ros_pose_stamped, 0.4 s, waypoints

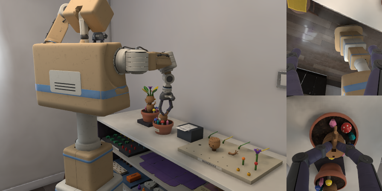R 527 -182 137, 6 11 -99, -81 58 1, 6, tips 0 -12 145, 0 11 146. L 404 245 505, 0 0 -100, 0 -100 0, 126, tips 0 75 146, 0 -74 147. Base. Camera -841 -809 565, 85 49 -20, 50 -87 -1
right_pose: {position: {x: 0.5271, y: -0.1817, z: 0.1374}, orientation: {x: -0.457, y: 0.887, z: 0.033, w: 0.052}}
right_gripper: {position: 0.0061}
right_thumb: {thumb_x: 0.0000, thumb_y: -0.0118, thumb_z: 0.1453}
right_index: {index_x: 0.0000, index_y: 0.0110, index_z: 0.1463}
left_pose: {position: {x: 0.4036, y: 0.2450, z: 0.5050}, orientation: {x: -1.000, y: 0.000, z: 0.001, w: 0.000}}
left_gripper: {position: 0.1261}
left_thumb: {thumb_x: 0.0000, thumb_y: 0.0745, thumb_z: 0.1460}
left_index: {index_x: 0.0000, index_y: -0.0741, index_z: 0.1465}
base: {forward: 0.0000, left: 0.0000, turn_left: 0.000}

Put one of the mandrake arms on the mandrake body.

right_pose: {position: {x: 0.5271, y: -0.1813, z: 0.1355}, orientation: {x: -0.457, y: 0.887, z: 0.033, w: 0.052}}
right_gripper: {position: 0.0000}
right_thumb: {thumb_x: 0.0000, thumb_y: -0.0063, thumb_z: 0.1431}
right_index: {index_x: 0.0000, index_y: 0.0028, index_z: 0.1432}
left_pose: {position: {x: 0.4036, y: 0.2451, z: 0.5049}, orientation: {x: -1.000, y: 0.000, z: 0.001, w: 0.001}}
base: {forward: 0.0002, left: 0.0001, turn_left: 0.000}
